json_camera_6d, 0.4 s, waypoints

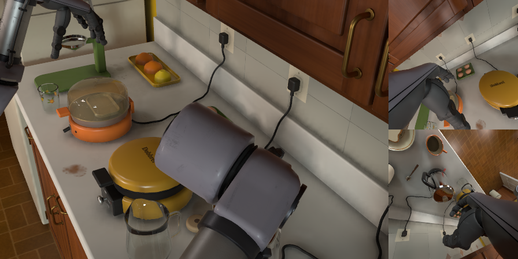R 89 50 645, 67 -18 71, -56 51 66, 29, tips 15 17 125, 23 77 125, 5 44 75, -11 40 66, -27 37 60. L -255 -184 1055, 0 84 55, -72 38 -58, 96, tips 15 12 123, 26 -105 124, 5 -106 125, -16 -106 122, -40 -102 103. Base. Camera 1711, 0 -84 -54
{"right": {"position": [0.089, 0.050, 0.645], "rotation": [0.485, 0.841, -0.240, -0.556, 0.509, 0.657], "gripper": 0.029, "thumb": [0.015, 0.017, 0.125], "index": [0.023, 0.077, 0.125], "middle": [0.005, 0.044, 0.075], "ring": [-0.011, 0.040, 0.066], "little": [-0.027, 0.037, 0.060]}, "left": {"position": [-0.255, -0.184, 1.055], "rotation": [0.694, 0.392, -0.603, -0.720, 0.379, -0.582], "gripper": 0.096, "thumb": [0.015, 0.012, 0.123], "index": [0.026, -0.105, 0.124], "middle": [0.005, -0.106, 0.125], "ring": [-0.016, -0.106, 0.122], "little": [-0.040, -0.102, 0.103]}, "base": [0.000, 0.000, 0.000]}

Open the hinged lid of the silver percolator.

{"right": {"position": [0.085, 0.084, 0.683], "rotation": [-0.073, 0.991, -0.115, -0.716, 0.028, 0.698], "gripper": 0.029, "thumb": [0.015, 0.016, 0.125], "index": [0.023, 0.077, 0.126], "middle": [0.005, 0.044, 0.074], "ring": [-0.011, 0.040, 0.067], "little": [-0.027, 0.037, 0.060]}, "left": {"position": [-0.255, -0.184, 1.055], "rotation": [0.694, 0.392, -0.603, -0.720, 0.378, -0.582], "gripper": 0.096, "thumb": [0.015, 0.012, 0.123], "index": [0.026, -0.105, 0.124], "middle": [0.005, -0.106, 0.125], "ring": [-0.016, -0.106, 0.122], "little": [-0.040, -0.102, 0.103]}, "base": [0.000, 0.000, 0.000]}
